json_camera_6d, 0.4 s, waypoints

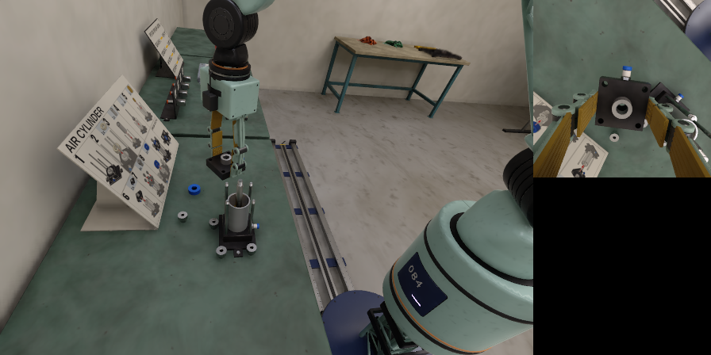R -114 -47 706, -14 75 64, 67 55 -50, 79. Camera 1433, 12 -76 -64
{"arm": {"position": [-0.114, -0.047, 0.706], "rotation": [0.726, -0.367, 0.581, 0.674, 0.547, -0.497], "gripper": 0.079}}

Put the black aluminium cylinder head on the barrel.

{"arm": {"position": [-0.088, -0.083, 0.624], "rotation": [0.963, -0.062, 0.262, 0.237, 0.655, -0.718], "gripper": 0.069}}
